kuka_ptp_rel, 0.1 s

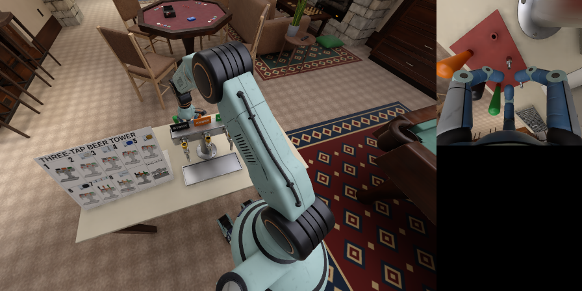R joints -5 43 80 -1 49 -102, 568 57 109, -1 0 -100, -31 95 1, 21, tips 0 -18 133, 16 9 133, -16 9 133. Torso joints 267. Base. Camera 34 177 741, 46 -26 -85, -49 -87 0

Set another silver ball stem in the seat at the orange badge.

PTP_REL {A1 0.00, A2 0.27, A3 -0.14, A4 0.00, A5 -0.12, A6 0.01}
GRIP(21.2)
